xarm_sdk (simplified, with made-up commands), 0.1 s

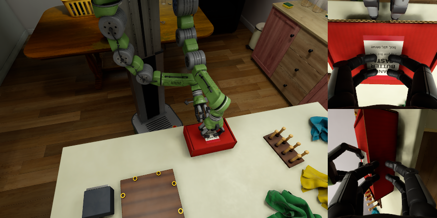R 501 91 63, 83 -27 -50, -47 16 -87, 12, tips 18 -14 146, 18 14 147, -18 15 147, -18 -14 146. L 603 57 81, 7 -3 -100, 31 95 -1, 22, tips 18 19 131, 18 -19 131, -18 -18 131, -18 18 131. Base. Camera 905 -378 929, -55 28 -79, 49 87 -3
right.set_servo_cartesian([501.0, 91.1, 62.7, -119.8, 0.3, -108.0])
right.set_gripper_position(83)
right.move_thumb(18.2, -14.0, 146.4)
right.move_index(18.4, 14.2, 146.7)
right.move_middle(-18.4, 14.6, 146.7)
right.move_ring(-18.4, -14.5, 146.4)
left.set_servo_cartesian([602.6, 57.0, 81.1, -179.3, 4.2, 162.1])
left.set_gripper_position(146)
left.move_thumb(18.4, 18.8, 131.1)
left.move_index(18.4, -18.9, 131.2)
left.move_middle(-18.4, -18.1, 130.5)
left.move_ring(-18.4, 18.0, 130.6)
base.move(0.0, 0.0, 0.0)

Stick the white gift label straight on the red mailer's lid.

right.set_servo_cartesian([501.1, 91.2, 62.7, -119.8, 0.2, -108.0])
right.move_thumb(18.1, -14.1, 146.4)
right.move_index(18.4, 14.5, 146.8)
right.move_middle(-18.4, 14.5, 146.8)
right.move_ring(-18.4, -13.8, 146.4)
left.set_servo_cartesian([579.2, 65.3, 75.3, -179.1, 3.9, 162.1])
left.set_gripper_position(173)
left.move_thumb(18.5, 21.4, 134.2)
left.move_index(18.4, -19.3, 132.0)
left.move_middle(-18.4, -18.6, 130.8)
left.move_ring(-18.4, 18.5, 130.8)
base.move(0.0, -0.1, 0.0)
